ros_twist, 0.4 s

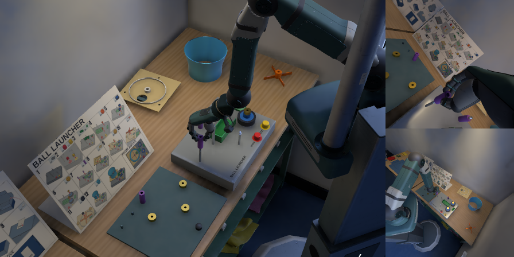R 322 376 1025, 0 0 -100, 59 80 0, 11, tips 15 32 124, 24 58 125, 6 58 125. Base. Camera -683 785 2249, 63 -24 -74, -35 -94 0

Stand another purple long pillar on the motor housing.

twist: {linear: {x: 0.001, y: 0.000, z: -0.011}, angular: {x: 0.00, y: 0.00, z: -0.02}}
gripper: {position: 0.000}
thumb: {thumb_x: 0.000, thumb_y: 0.000, thumb_z: 0.000}
index: {index_x: 0.000, index_y: 0.000, index_z: 0.000}
middle: {middle_x: 0.000, middle_y: 0.000, middle_z: 0.000}
cmd_vel: {linear: {x: 0.000, y: 0.000}, angular: {z: 0.000}}
